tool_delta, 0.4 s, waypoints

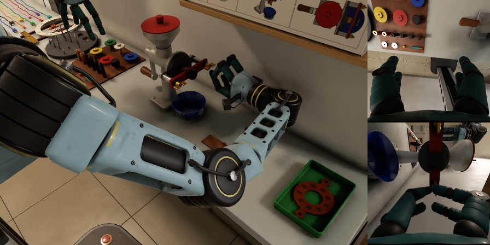R 46 460 673, -69 0 73, 0 -100 0, 0, tips 1 0 132, 19 13 106, -19 12 106, -19 -13 105. L -334 373 832, 0 100 0, 76 0 -65, 112, tips 19 66 131, 19 -66 131, -19 -66 131, -19 66 131. Base. Camera 595, -6 69 72, 100 8 0

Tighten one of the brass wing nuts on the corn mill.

R500500510500500500500t500500499i500500500m500500500r500500501 L500500500500500500500 B500500500
